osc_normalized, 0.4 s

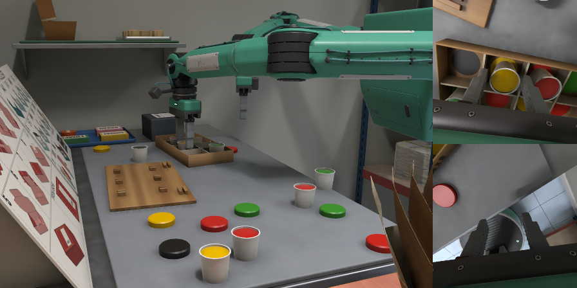R 445 -323 104, 0 -1 -100, -24 -97 1, 51. L 646 -179 55, 0 0 -100, 30 -95 0, 51. Base. Camera 770 993 332, -17 -96 -23, -98 18 0

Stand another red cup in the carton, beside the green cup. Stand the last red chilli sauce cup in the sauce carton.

[0.003, 0.082, -0.002, 0.002, 0.004, 0.000, -0.02, -0.004, 0.078, 0.176, 0.003, 0.002, -0.001, -0.02, 0.000, 0.000, 0.000]
